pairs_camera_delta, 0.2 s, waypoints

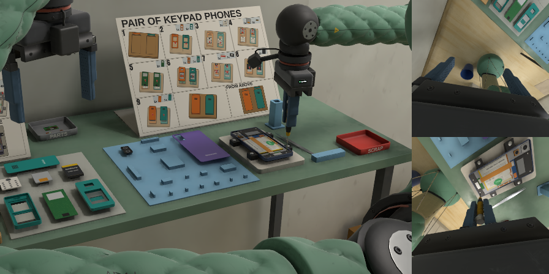R 184 -39 1316, -2 91 42, -22 -41 89, 15. L -212 -50 838, -2 91 41, 64 -30 71, 110. Camera 604, 3 -91 -41

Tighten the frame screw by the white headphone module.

R: position x=+0 y=+1 z=-1 rotation rx=+0.2 ry=-7.3 rz=-3.3 grip=-14 | L: position x=+0 y=+0 z=+0
